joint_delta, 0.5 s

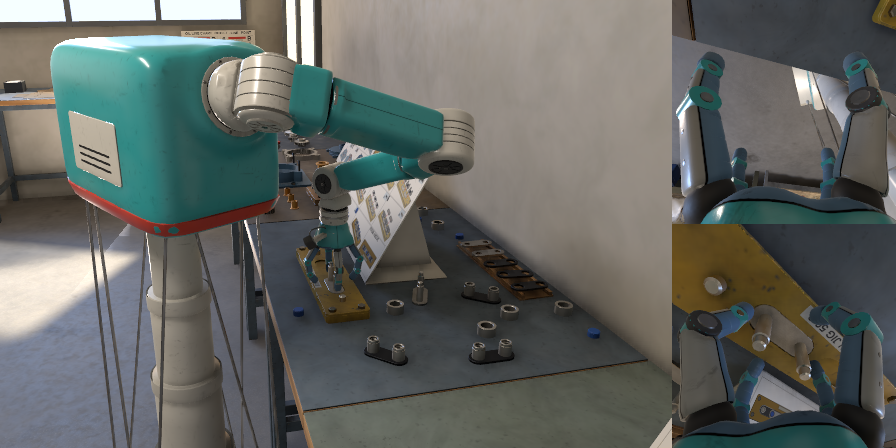R joints 65 40 -98 118 59 -69 40, 292 -140 41, -1 1 -100, 52 86 0, 78, tips 0 -45 123, 40 0 123, 0 46 123, -40 0 123. L joints 68 62 -85 129 -106 74 22, 323 228 142, -1 0 -100, 50 -87 -1, 126, tips 0 73 123, 73 0 123, 0 -73 123, -73 0 123. Torso joints 589. Base. Camera -523 -1038 597, 64 69 -34, 74 -68 -1

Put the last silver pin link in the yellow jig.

R542584516604538480533499t500499500i506500501m500499500r494500501 L501499500501500501502500 B500500500
